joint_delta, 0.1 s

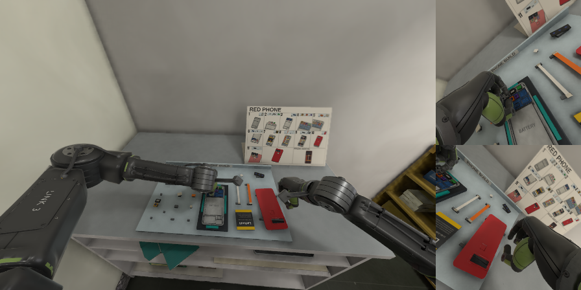R joints 34 56 -40 131 40 -82 48, 425 -215 71, 1 1 -100, 99 14 1, 5, tips 17 33 106, 18 61 108, 6 44 75, -10 40 66, -21 39 60. L joints 86 27 -105 112 42 -77 97, 477 54 37, 0 0 -100, -100 -3 0, 3, tips 18 -34 106, 18 -60 108, 6 -43 71, -10 -40 63, -21 -39 57. Torso joints 376. Base. Camera 109 5 558, 79 6 -61, 7 -100 0

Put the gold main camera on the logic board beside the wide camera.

R499500500500499500500501t500500500i500500500m500500500l500500500 L513524496524506501498504t500504500i499497500m500500502r500500501l500500502
